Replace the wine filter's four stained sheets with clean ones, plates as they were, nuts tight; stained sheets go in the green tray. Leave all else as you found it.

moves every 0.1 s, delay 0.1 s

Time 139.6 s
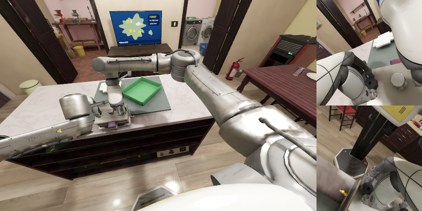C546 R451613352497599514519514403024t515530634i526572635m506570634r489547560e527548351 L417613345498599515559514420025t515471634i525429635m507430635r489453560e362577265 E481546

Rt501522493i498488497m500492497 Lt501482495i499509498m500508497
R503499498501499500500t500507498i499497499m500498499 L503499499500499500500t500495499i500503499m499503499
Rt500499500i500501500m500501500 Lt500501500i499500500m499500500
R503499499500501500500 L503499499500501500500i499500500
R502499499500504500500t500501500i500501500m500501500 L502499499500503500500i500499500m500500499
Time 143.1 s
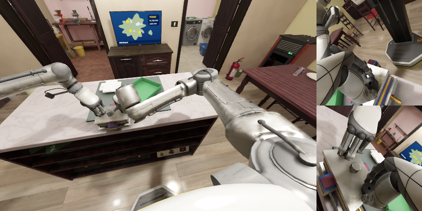C546 R451614352498599515428488568024t515531634i525572635m506572635r489544567e554568352 L417613346496599514405492531025t515471634i526430635m507431634r489456567e362546274 E481546

R501498499501448493500t503533486i497480493m500483493r500500497e524461503 L500499497502448491500t503466486i497516494m499513494r500500497e481490463
R501499499500452494500t503530488i497483494m500485494r500501497 L501499497502452492500t503468488i498515495m499512495r500499497
R501499499500457495500t502527490i497485495m500486495r500501497 L501499498502457493500t503470489r500499497
R501499499500460495500t502525491i498486496m500487495 L502499498502460494500t502471489r500499497e492506480
R501499499501461494500t502525491m500488495r500501498 L503500497502461494500t502471490i498515496m500512496e490533479
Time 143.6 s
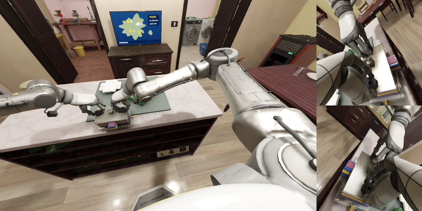C546 R451613352498599515401499488025t515530634i526572635m506572635r489544562e564548354 L416613346496599514415504448025t515471634i526429635m506430634r489455562e353541256 E481546

R501499499501461494500t502526491e477487501 L503500497502460493500t502472490r500499498e492551483
R501499499501457493500t502527491i497485496m500487495r500502499 L503500497502456493500t502471490i498514496m501511496r500498499
R502499499501452493500t502529489i497484495m500487495 L504500498502452493500t502473491
R502499498501448492500t502530489m500486495 L504500498503448493500t501474491
R501499498501447492500t502530490 L503499499502447492500t501474491
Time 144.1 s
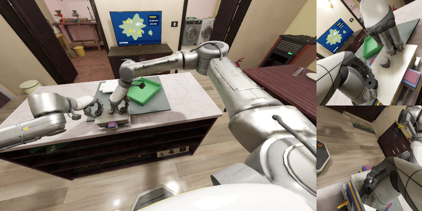C546 R451614353497599515439510422025t515530634i526572635m506572635r489547560e552543354 L417613346497599514478513403026t515471634i526429635m507430635r489453560e351561249 E481546

R501499498501447491500t502530489e445509492 L503499499502447492500t501474491
R502499498502447491500t502530489 L504499499502447493500t501474492i498514496m499511496e527527545
R502499498502460493500t502529489 L504499499501460495500t501474492i498513496e522515538
R502499498501481496500t502529490m500487495 L503499499500481498500t501474492
Rt501528490i497485495m500488495 Lt501474492
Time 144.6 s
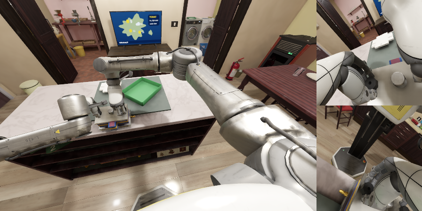C546 R451613352496599514518515403025t515530634i526572635m506571635r489547560e529546351 L417613345498599515558513420026t515471634i526429635m506430634r489453560e361577264 E481546

Rt501528490 L503499499t501474491
Rt501527491i498486496m500489495 Lt501475492m500510496
Rt500513497i499493498m500494498 L503499499500499500500t500488497i499506498m500505498
R502499498500499499500t500500499i501500500m500500501 Lt500501500i500501500m500501500
Rt500499500i500501500m500501500 Li500499500m500499500
R502499499500502500500 L502499500500502501500
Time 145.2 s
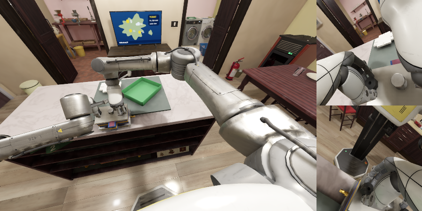C546 R451613352497599514519515403027t515528634i527572635m506571635r489547560e527546350 L417613345497599515560514421028t515472634i526428635m506429635r489453560e362577266 E481546

R502498499500505501500t500501500i499501500m500501500 L502499499500505501500t500500499i500499500
R502498499500506501500t500500499i500502500m500502500 L502499499500507501500t500501500i500499500m500499500
R502499499500518502500t499496500i500505500m500506500r500499501e514499503 L502499499499518503500t499505500i500495500m500495500r500501501
R502499500499536505500t499493500i500507500m500507500r500498505 L502499500499535505500t499506500i500493500m501490500r500502505
R503499500499548507500t499495500i499505500r500499506e545498508 L502498499499548507500i500495500r500503507e478471464
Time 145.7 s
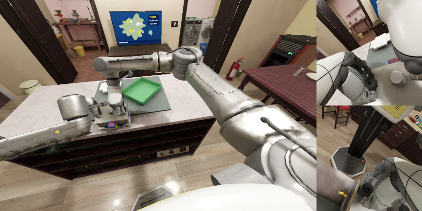C546 R451613352497599515506515401033t514525634i527575635m506575635r489546561e530546351 L417613345497599515548514413033t514475634i526425635m506426635r489453560e360575263 E481546

R503499500499551508500t500498500r500499506 L501498498499552507500t500502500m501496500r500502507
R502499499499552509500r500499505e546492504 L500498499499552507500r500501505
R502499500499552509500r500499504 L500499499498552506500m500501500r500500504
R502499500499549509500r500499503 L500498500499549506500
R502499499498544509500 L500497500499544505500t500499500e502452509
